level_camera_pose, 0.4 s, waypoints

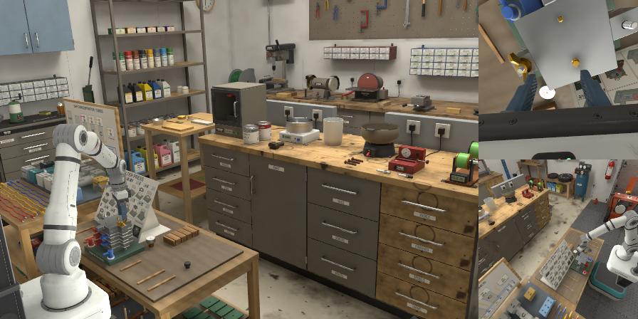R -555 774 1778, 0 100 -1, -48 1 88, 60. Base. Camera 954, -1 29 96, 100 5 0
R361693695500600499452501588060 B500500500

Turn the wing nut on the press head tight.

R361693684501600499419501559060
